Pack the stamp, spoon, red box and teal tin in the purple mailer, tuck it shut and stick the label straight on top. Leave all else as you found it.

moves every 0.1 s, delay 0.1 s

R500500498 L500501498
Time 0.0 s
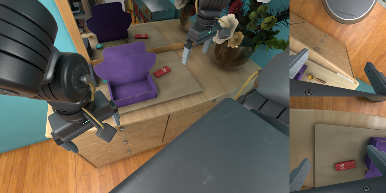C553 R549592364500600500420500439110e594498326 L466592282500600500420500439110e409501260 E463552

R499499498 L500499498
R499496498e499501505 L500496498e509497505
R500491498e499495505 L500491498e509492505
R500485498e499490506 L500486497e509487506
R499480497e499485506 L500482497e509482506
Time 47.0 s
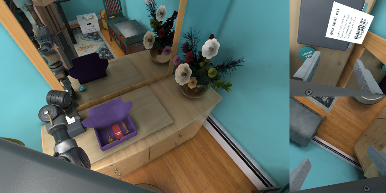C552 R644592269500600500404500528110e641499211 L399681355496597523449478583066e434642278 E516552

L529517491492520483500
L528518489493519483500
L525521488494517484500
L519522490496514487500
L510515493498508492500
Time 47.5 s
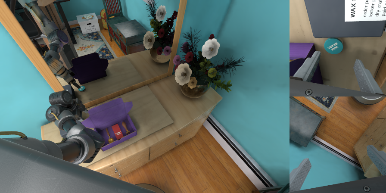C552 R644592269500600500404500528110e641499211 L413690351529595506478501598066e444635293 E516552

hold
L500500500
hold
hold
L502510501
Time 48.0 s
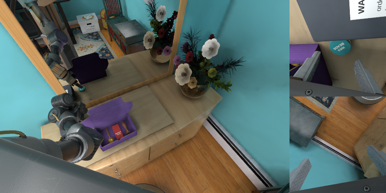C552 R644592269500600500404500528110e642499211 L416694350536593502486504599066e443635294 E516552

L504519502
L505525502
L504524502
L504521501
L503515500
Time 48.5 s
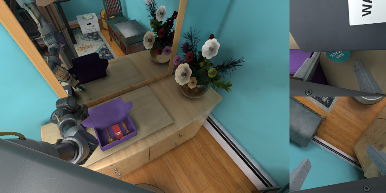C552 R644592269500600500404500528110e642499211 L418703351536593501486504599066e437637290 E516552

L501508500
hold
L500500500
hold
hold
L500500500500500500479
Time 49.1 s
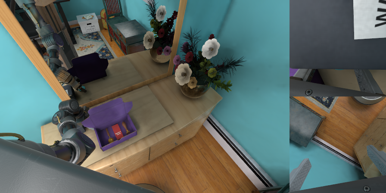C552 R644592269500600500404500528110e642499211 L418707351536593502485504599066e435637289 E516552

hold
hold
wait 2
L500499500500500500493
L500499500500500500504
hold
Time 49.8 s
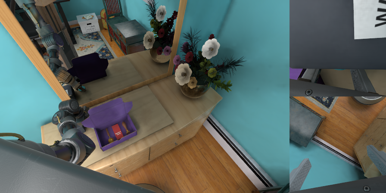C552 R644592269500600500404500528110e642499211 L418707351536593502485504599050e435637289 E516552

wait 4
L499493501500499501500
L498483503500496502500
L494471507501491504500
L488462510502485506500
L484458512503480508500
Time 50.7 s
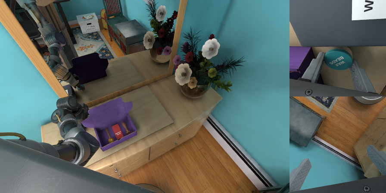C552 R644592269500600500404500528110e642499211 L417699352532595505477502597050e439637289 E516552

L481459513504476509500
L479464510505474509500
L478467507506473508500
L478471500507474508500
L477475492507474508500
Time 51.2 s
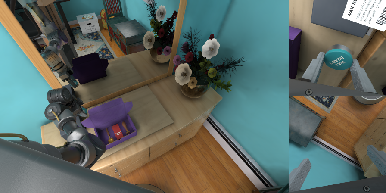C552 R644592269500600500404500528110e642499211 L407680357512597523439489579050e446638287 E516552

L477481479507475509500
L479489464507477509500
L485497452506480508500
L492504446504482506500
L501510447502483504500
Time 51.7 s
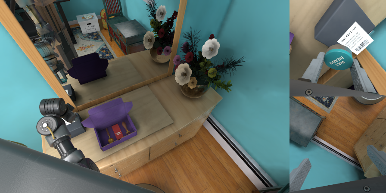C552 R644592269500600500404500528110e642499211 L398674342487593533417471547050e443644266 E516552

L510514451502483502500
L520514462502483500500
L529513473503483497500
L537512485503482494500
L543510496504480492500
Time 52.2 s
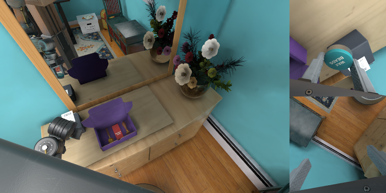C552 R644592269500600500404500528110e642499212 L406679322475592531407469519050e422643232 E516552

L549508506504479491500e465494523
L553507514505478491500e480499536
L555506519506477490500
L555505523506477489500
L555506526506478488500
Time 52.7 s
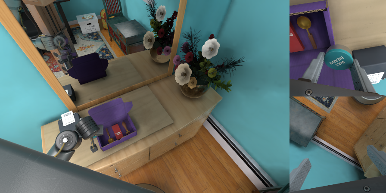C552 R644592269500600500404500528110e641499211 L431683326478592531403483481050e403639242 E516552

L555508529505478488500
L548511526505481490500
L537515521504486492500
L522514514503491495500
L509508507
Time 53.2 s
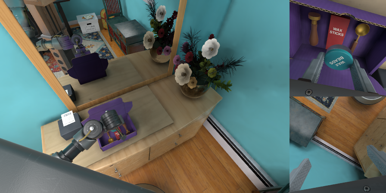C552 R644592269500600500404500528110e641499211 L454689337483593532413501450050e409641263 E516552

hold
hold
hold
L499510501
L499520501
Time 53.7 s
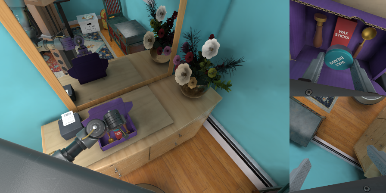C552 R644592269500600500404500528110e642499211 L456690338484593532414503449050e410641266 E516552

L499525500
L500523500
L500519500
L500514499
L500508500
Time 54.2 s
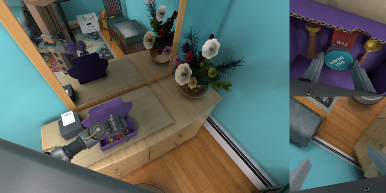C552 R644592269500600500404500528110e642499211 L456701338484593532414503449050e407639270 E516552

hold
hold
hold
L500499499500500500513
hold
L500500500
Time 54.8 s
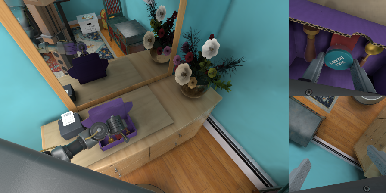C552 R644592269500600500404500528110e642499211 L456702338484593532414503449050e407638271 E516552

hold
hold
hold
L502485496
L505470493500502501500
L509456498500508504500
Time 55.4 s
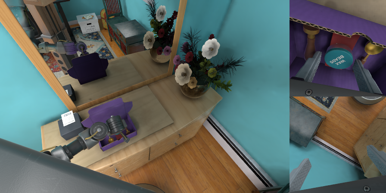C552 R644592269500600500404500528110e642499211 L456701338484593532414503449063e407639270 E516552

L512452506501516508500
L513455517501524512500
L512464523501528515500
L511470522500527516500e518499522
L509475515499523515500e517499517
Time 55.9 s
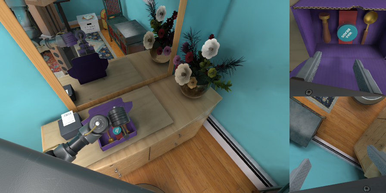C552 R644592269500600500404500528110e641499211 L461680342481590539403490476063e412639273 E516552

L506485507499514509500
hold
L500499500
L499500500500500500500
hold
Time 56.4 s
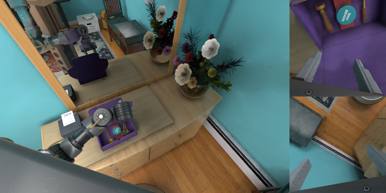C552 R644592269500600500404500528110e641499211 L464673346478588543403476498063e417639278 E516552

B500500504
B500500514
B500500530
R499500501 L498500500 B500500547
R498499503 B500500560
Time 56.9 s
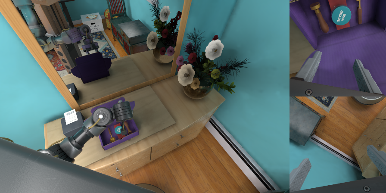C552 R643592269500600500404500528110e641499212 L463673346477588543403476498063e416639278 E516552

B500500569
R498499502 L499501500 B500500574
L499500499 B500500574
B500500571
B500500566
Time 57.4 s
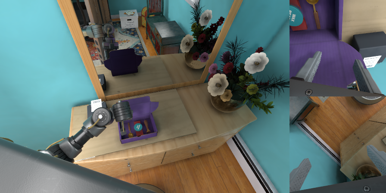C552 R643592270500600500404500528110e642499211 L463673346478588542403476498063e416639277 E516552

B500500556
R500500499 B500500541
L501500500 B500500525
L502499500
R502500497
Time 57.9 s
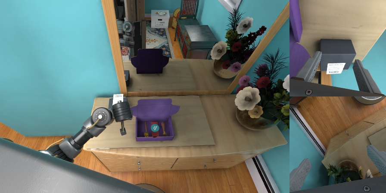C552 R644592269500600499404500528110e642499211 L463674346478588542403476498063e417639277 E516552

hold
hold
hold
hold
L500500500
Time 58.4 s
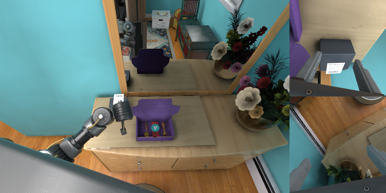C552 R644592269500600500404500528110e641499211 L463673346478588543403476498063e416639278 E516552

hold
hold
hold
R498507496501492502500
R497515491502484505500
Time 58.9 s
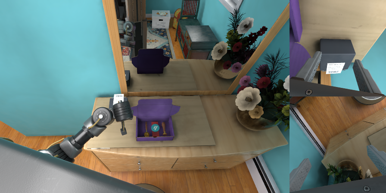C552 R644592269500600500404500528110e641499211 L463673346478588543403476498063e416639278 E516552

R497521487503478507500
R498524485503476508500
R497525485504474508500
R496525486505474507500
R496521488505477506500
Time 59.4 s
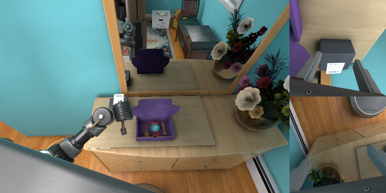C552 R642602263488599502401488492110e647509204 L463673346478588543403476498063e416639278 E516552

R496518489505481505500
R498510493503488503500
R499504497
R500500500
hold
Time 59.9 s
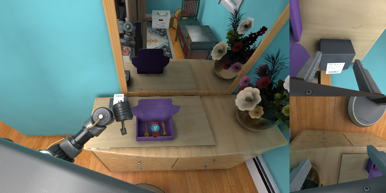C552 R641609259480598505408483464110e649516199 L463673346478588543403476498063e416639278 E516552

hold
hold
hold
R501500499
hold
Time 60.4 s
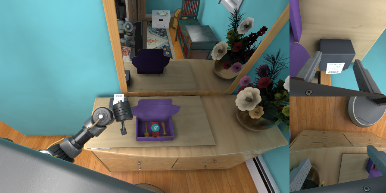C552 R641609259480598505408483465110e649516198 L464673346478588543403476498063e417639278 E516552

hold
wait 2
R500501501501499500500
R500504503502498500500
R501508506504497500500
R501512508506496500500e506520495
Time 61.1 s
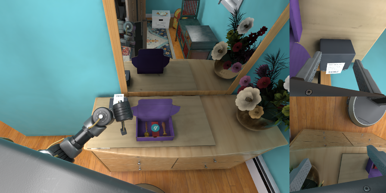C552 R641610259480598505408484463110e650517198 L464673346478588543403476498063e417639278 E516552

R502516510507495500500e508528492
R502520513509494500500e509534492
R501523516510493499500e509537492
R499525520512492499500e508543493
R497528523513491498500e506548495
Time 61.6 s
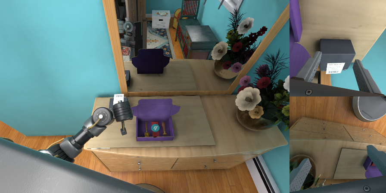C552 R642618265479596516412489453110e653531195 L464673346478588543403476498063e416639278 E516552

R496530525513491497500e505552496
R494532528514491496500
R491533531514491496500
R487534533514491495500
R483535537514490495500
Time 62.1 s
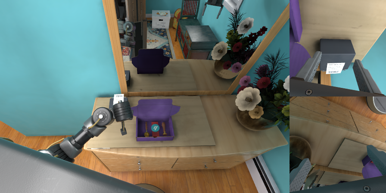C552 R640633278480592535421505439110e655557194 L464673346478588543403476498063e417639278 E516552

R479534538514490494500e486568512
R474533540513491493500e481569516
R470531541512491492500e477567519
R466528541511491492500e473562523
R461526542510491492500e468561526
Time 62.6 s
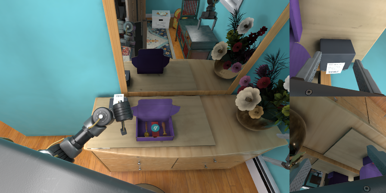C552 R628650297481584551434528430110e648591201 L464673346478588543403476498063e416639278 E516552

R456523542509491492500e462558529
R453519542508490492500e459554532
R451515541507490492500e456548533
R449511539507490492500e455542534
R448507536506491492500e454535533
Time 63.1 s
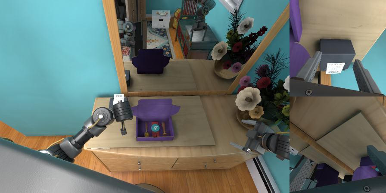C552 R607661318482578560451546426110e629619216 L464673346478588543403476498063e417639278 E516552

R448503533505491492500e454530533
R449499531504491493500e454524532
R450497528503491493500e455520531
R452495525503491494500e458515528
R456493522503492494500e461512525
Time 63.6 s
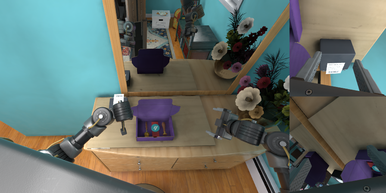C552 R581663335482575564471558424110e606633232 L464673346478588543403476498063e417639277 E516552

R461492518502493495500e465508522
R465491515502493496500e469505519
R470491512502494497500e474503516
R476493509501495497500e479502512
R482495507501497498500e484501509
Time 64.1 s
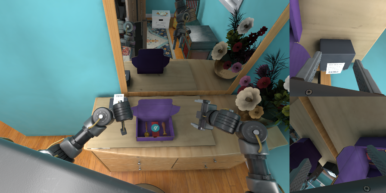C552 R562659343480574564486562423110e590637243 L464673346478588543403476498063e417639277 E516552

R489496504501498499500e490501505
R495498502
hold
R500500500500500500500
hold
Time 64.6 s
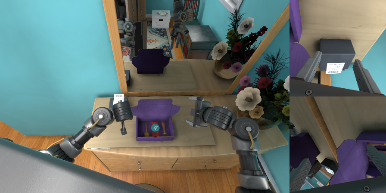C552 R556657346479574564490563423110e585637246 L464673346478588543403476498063e417639277 E516552

hold
R502492506501503494460 L501495498498510503465
R503485514501506488460 L501490495497520506500
R500484525500506488460 L501486495496527508500
R496490533496505492460 L501486496497529508500
R492500533490502497460 L501485500499530507500
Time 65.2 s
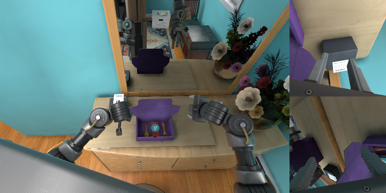C552 R557653351491575565493565424079e584635251 L464670345482588544407470521032e418641274 E516552

R488508526485499501464 L500485503501529507500
R484513511482496501500 L499484508504528506500
R482514500481494499500 L499484511505528506500
R480515493484494497500 L501484516506528506500
R482514492490495498500 L505486519504527506500
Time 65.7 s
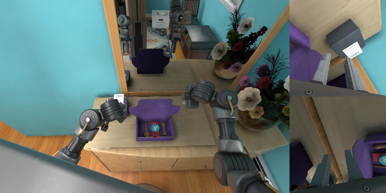C552 R551656361492589545497545411028e568626271 L464662347496585552432459561028e421643266 E516552

R490510494495498499500 L511489519500526508500
L516492515495525510500
R501501499 L522496511492525512500
L526500508489524513500
L525506506490520511500
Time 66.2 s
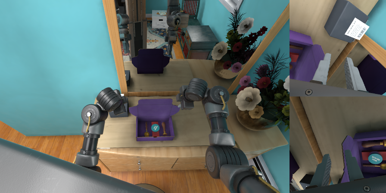C552 R546660359492593536501536407028e563624274 L469658355508587549471455585028e447644265 E516552

L523509504491515508500
L515507501495508504500
L508502500498503502500
hold
hold
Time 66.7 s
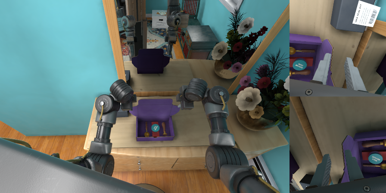C552 R546661358492593536501536407028e564624273 L479660357506593536497464593028e456641273 E516552

hold
hold
R500500501
R500500501
hold
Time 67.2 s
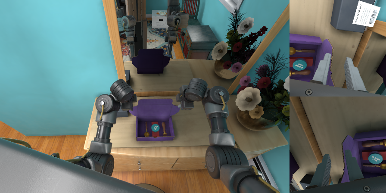C552 R546661358492593536501536407028e564624274 L479660357506593536496464593028e455641273 E516552

hold
R499508500 L500508500
R500516500 L500517500
R501522500 L499523500
R500523500 L500523500
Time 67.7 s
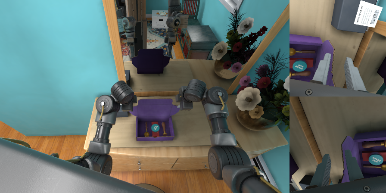C552 R546663359492593536501536407028e567624273 L479663357506593536496464593028e453642273 E516552

R500522500 L500521500
R500520500 L500520500
R500512500500500500500 L499513500
R500505500
hold
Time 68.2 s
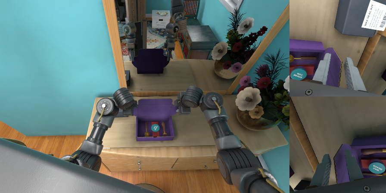C552 R546674359492593535501536407028e573625272 L479673357506593536496464593028e442643274 E516552

hold
hold
R500500500
R500500500500504502488 L501500500500496498488
R501500500499512504500 L502500501499489495500
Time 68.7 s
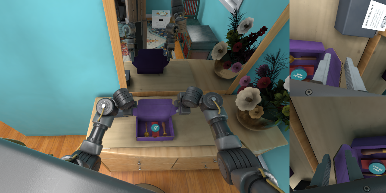C552 R546674359492593536501536407028e573625272 L479673357506593536496464593028e442643274 E516552

R501499499498520507500 L502499500498481492500
R501499497498525509500 L501499498498476491500
R501500496498527510500 L501500496499473490500
R500500495498527511497 L500500496499472490500
R499500495498528511508 L501500495498472489500
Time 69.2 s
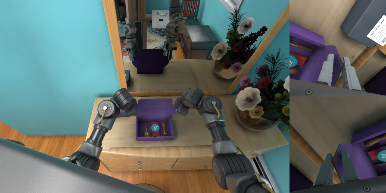C552 R546673358493593535462530413016e569628268 L479673356506593536458470585017e441643273 E516552

R498500494499528511500 L501500494498472489500
R498500492499528510500 L503500492499472489500
R496500491500528510500 L504500491500472490500
R495499491500528510500 L505499491500472490500
R494500492500528510500 L505500492500472490500
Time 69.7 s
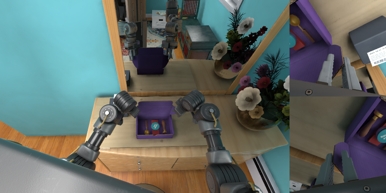C552 R546674354493593537421518441016e564633262 L480673353505593537418483555017e437644271 E516552

R493500493501527510500 L506500493501473489500
R493500493501527510500 L507500493501473490500
R493499493502526510500 L508500493501474490500
R492499493502525510500 L508500493501475491500
R493500495502519508500 L506500495501481493500
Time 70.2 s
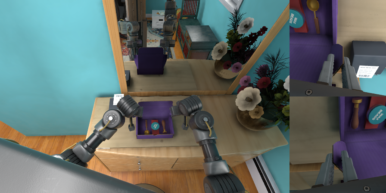C552 R543674351495591540401502484016e562636255 L483673349503592540401498512016e429642274 E516552

L503500498501490496500
hold
L501500500
hold
R500500500500500500500 L500500500
